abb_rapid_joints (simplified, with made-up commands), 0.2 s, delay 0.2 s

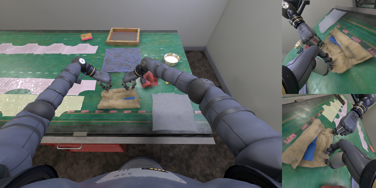R joints 65 3 -80 44 99 -55 -60, 596 74 895, 0 1 -100, 3 100 1, 15, tips 15 32 125, 25 61 126, 7 62 126, -10 41 63, -21 39 56. L joints 49 29 -41 54 86 -83 -86, 587 221 898, 0 -4 -100, 6 100 -4, 0, tips 16 -33 123, 24 -45 124, 6 -42 123, -10 -43 56, -22 -42 51. Torso joints 800. Base. Head 0 55. Camera 122 0 1501, 57 0 -82, 0 -100 0
T_ROB_R: MoveAbsJ [64.6,2.6,-79.8,44.0,98.9,-54.7,-60.2], v10, fine, tool0;
T_ROB_R: g_MoveTo 14.9;
T_ROB_R: Set_thumb [15.0,31.5,124.6];
T_ROB_R: Set_index [24.8,61.0,126.3];
T_ROB_R: Set_middle [6.7,61.8,125.6];
T_ROB_R: Set_ring [-9.6,40.6,62.7];
T_ROB_R: Set_little [-21.2,39.5,56.4];
T_ROB_L: MoveAbsJ [48.6,28.8,-40.6,54.0,86.1,-83.5,-86.2], v10, fine, tool0;
T_ROB_L: g_MoveTo 0.0;
T_ROB_L: Set_thumb [15.5,-33.0,123.1];
T_ROB_L: Set_index [23.6,-44.7,123.7];
T_ROB_L: Set_middle [6.4,-42.5,122.8];
T_ROB_L: Set_ring [-10.5,-43.1,55.7];
T_ROB_L: Set_little [-22.0,-41.6,51.0];
Set_torso [800.1];
Set_base [0.0,0.0,0.0];
Set_head [0.0,55.0];

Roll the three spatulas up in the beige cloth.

T_ROB_R: MoveAbsJ [64.1,4.1,-81.2,47.6,94.9,-48.8,-49.1], v80, fine, tool0;
T_ROB_R: g_MoveTo 44.9;
T_ROB_R: Set_thumb [15.2,17.0,124.9];
T_ROB_R: Set_index [23.8,76.0,125.3];
T_ROB_R: Set_middle [6.5,76.8,125.3];
T_ROB_R: Set_ring [-9.6,40.5,66.0];
T_ROB_R: Set_little [-20.8,38.4,58.6];
T_ROB_L: Set_thumb [17.0,-49.3,117.2];
T_ROB_L: Set_index [20.7,-37.5,120.7];
T_ROB_L: Set_middle [5.2,-36.8,119.1];
T_ROB_L: Set_ring [-10.7,-43.4,55.5];
T_ROB_L: Set_little [-21.5,-41.5,50.9];
